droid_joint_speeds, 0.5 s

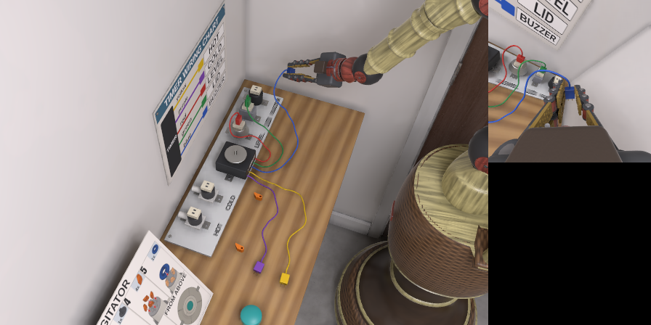R joints 23 -1 32 122 2 -29 -46, 585 -238 218, 76 -34 -56, 7 -81 58, 21. Torso joints 200. Camera 417 908 1385, 15 -55 -82, -96 -27 0

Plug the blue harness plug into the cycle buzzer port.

[0.15, 0.32, 0.13, -0.28, -0.61, -0.53, 1.16, 1.00, 0.000]
